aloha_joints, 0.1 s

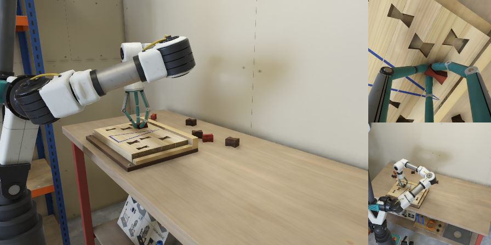R joints 124 43 -99 113 -74 90 -101, 471 -103 910, 3 -1 -100, 98 -19 3, 11, tips 0 -10 199, 11 5 198, -13 6 198. Torso joints 197. Base. Camera -182 -1017 1215, 69 68 -26, 70 -71 -2
[2.169, 0.746, -1.721, 1.964, -1.293, 1.577, -1.758, 0.06, 0.000, -0.010, 0.199, 0.011, 0.005, 0.198, -0.013, 0.006, 0.198, 0.197, 0.000, 0.000, 0.000]

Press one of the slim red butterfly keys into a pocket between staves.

[2.160, 0.746, -1.727, 1.963, -1.302, 1.570, -1.759, 0.00, 0.000, 0.000, 0.196, -0.003, 0.002, 0.193, 0.001, 0.001, 0.193, 0.196, 0.000, 0.000, 0.000]
